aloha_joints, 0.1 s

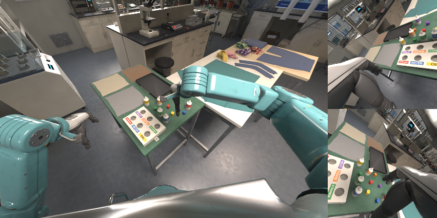R joints 72 35 -71 123 40 -98 76, 459 -111 1052, 0 0 -100, 100 0 0, 96, tips 15 -12 123, 21 106 124, 4 106 125. L joints 12 26 -3 144 22 -110 24, 378 254 1020, 0 0 -100, -100 0 0, 96, tips 15 12 123, 21 -106 124, 4 -106 125. Torso joints 375. Base. Head -8 50. Camera 122 -11 1427, 64 -9 -77, -14 -99 0
[0.216, 0.447, -0.058, 2.511, 0.381, -1.913, 0.417, 1.00, 0.015, 0.012, 0.123, 0.021, -0.106, 0.124, 0.004, -0.106, 0.125, 1.253, 0.608, -1.232, 2.141, 0.704, -1.704, 1.319, 1.00, 0.015, -0.012, 0.123, 0.021, 0.106, 0.124, 0.004, 0.106, 0.125, 0.375, 0.000, 0.000, 0.000, -0.139, 0.872]

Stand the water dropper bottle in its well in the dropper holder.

[0.216, 0.448, -0.058, 2.509, 0.381, -1.913, 0.416, 1.00, 0.015, 0.012, 0.123, 0.021, -0.106, 0.124, 0.004, -0.106, 0.125, 1.253, 0.607, -1.233, 2.140, 0.702, -1.704, 1.319, 1.00, 0.015, -0.012, 0.123, 0.021, 0.106, 0.124, 0.004, 0.106, 0.125, 0.375, 0.015, -0.047, 0.121, -0.141, 0.872]
